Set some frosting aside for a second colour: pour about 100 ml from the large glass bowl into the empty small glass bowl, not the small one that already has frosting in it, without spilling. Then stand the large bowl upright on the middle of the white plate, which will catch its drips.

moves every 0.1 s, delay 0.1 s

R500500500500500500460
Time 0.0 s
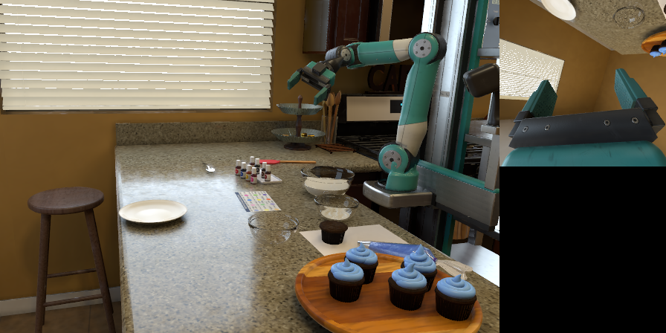C514 R542530598435556449576541449094e636494596

R497505501502500499460
R492512504504500498462
R486523507508499496500
R482534510512499495500
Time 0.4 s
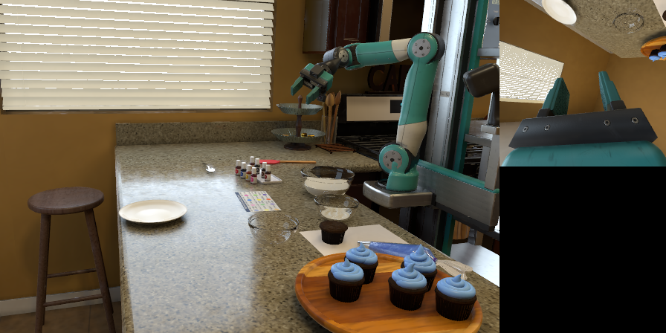C514 R540533600436560451577541451050e636493597

R481541510514498493500
R483544510516497492500
R486545509517496491500
R491543507516495490500
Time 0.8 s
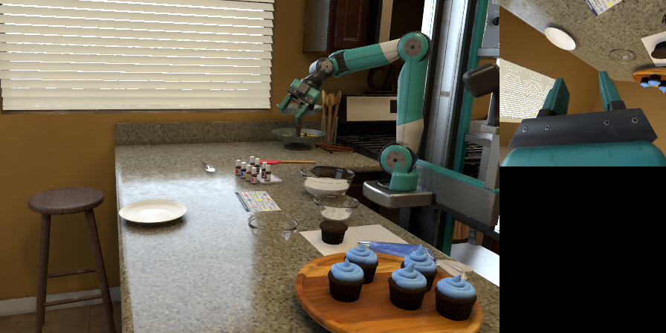C514 R533551604445575462583542462050e629493602

R494541506516494490500
R497538505516494490500
R500536504516493490500
R502534504516493490500
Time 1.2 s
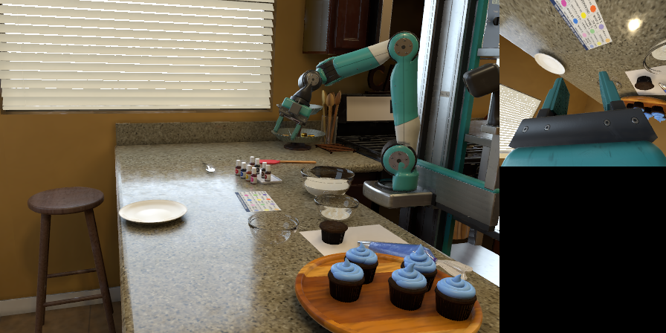C514 R531568606460589477591535479050e621493605

R504530504515493490500
R505528504515493490500
R507526504515492490500
R508524504514492490500
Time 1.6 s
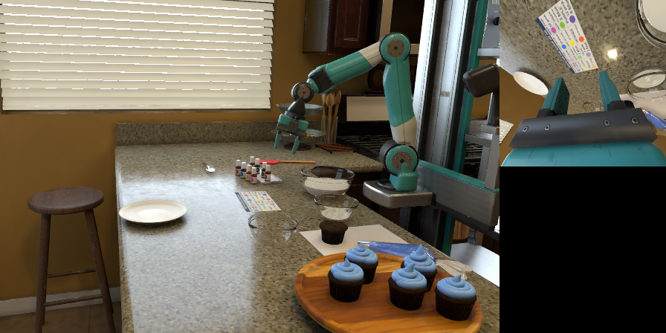C514 R532580608476597493597524495050e613494606

R509521504514492490500
R510519504515492489500
R511516504514492490500
R511515504514491490500
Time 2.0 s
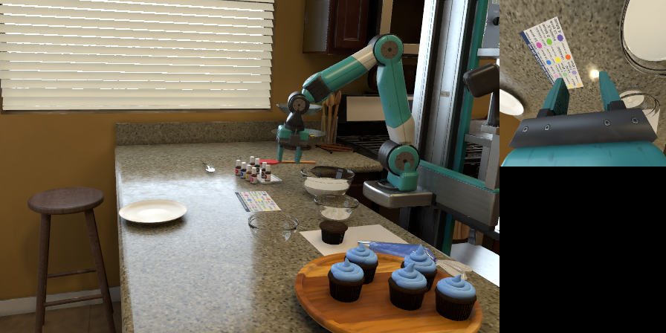C514 R536589609490599511599508511050e606495603

R512512504514491490500
R512509503514492489500
R512507504514492489500
R512505503514492490500
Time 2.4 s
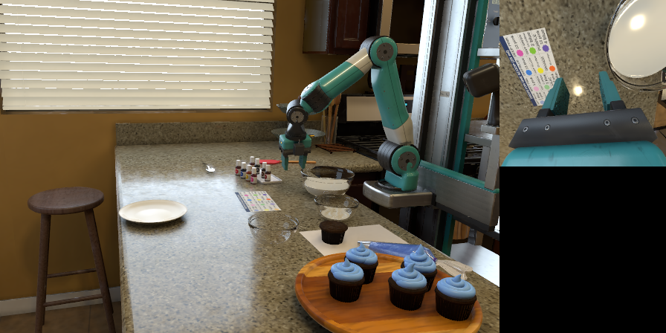C514 R541593611501596528597493521050e600497599

R513502503515492490500
R513500502515492490500
R512499502514492490500
R510497501513493491500
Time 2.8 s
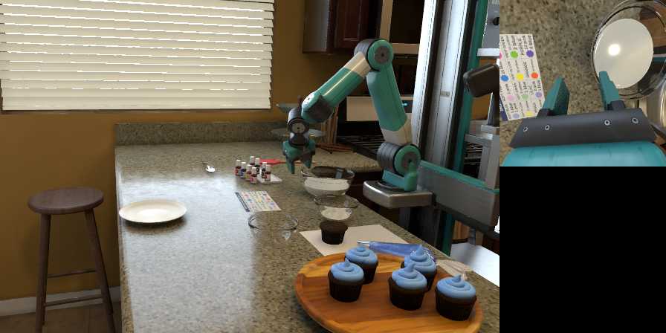C514 R546594612511586550591471530050e595499593

R509496501511495492500
R506496500508496495500
R504498500505498497500
hold
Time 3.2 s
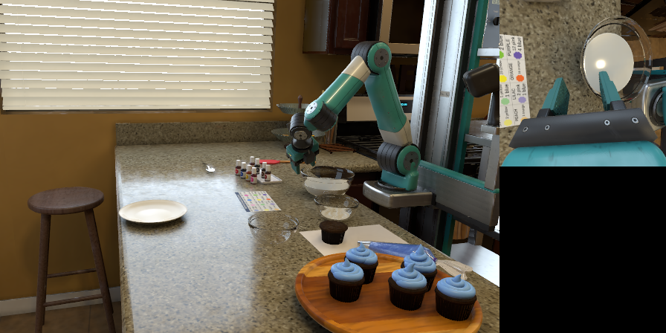C514 R550593612515577562585458532050e592501588

R500500500500500499500
hold
hold
R500501501
R501505505500502500500
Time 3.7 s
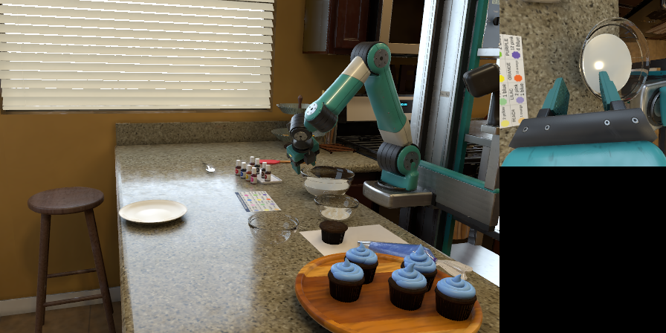C514 R550593612516577562585457531050e591502587

R502511511500504500500
R503519518500506500500
R504524522500506500500
R505525522500504500500
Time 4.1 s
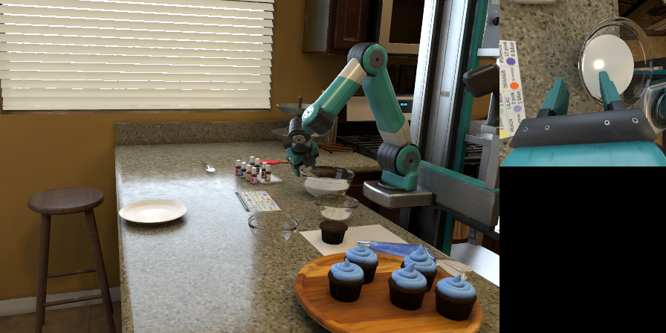C514 R550597616519577561586457527050e588503589

R505522518
R505517513
R504513510
R502506505
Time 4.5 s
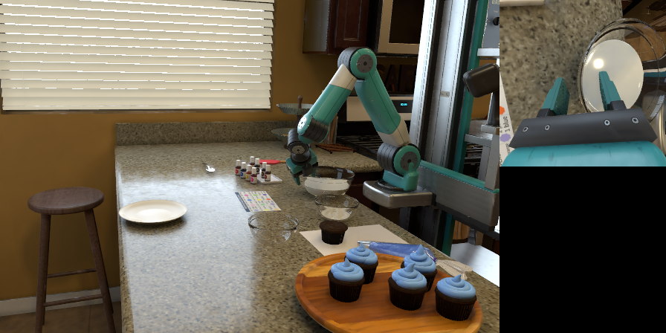C514 R552606624521576561587457524050e582506591

R500502502
hold
R500500500500500500460
R500500500500500500460
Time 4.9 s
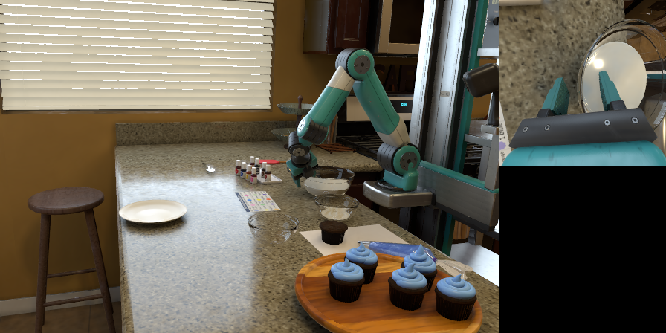C514 R553608626521577561587457524050e581507592

R500500500500500500460
R500499500500500500472
hold
hold
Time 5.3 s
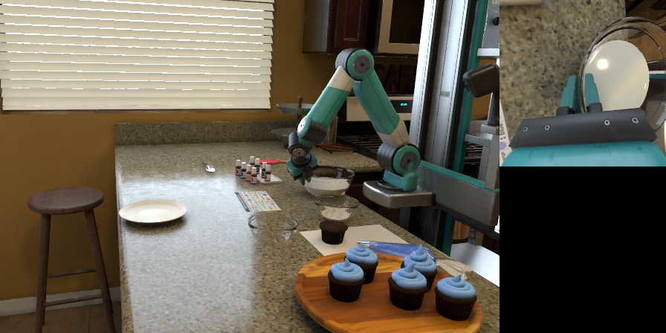C514 R553608626521577560587458524012e581507592

hold
R500492500
R500485500
R501476500
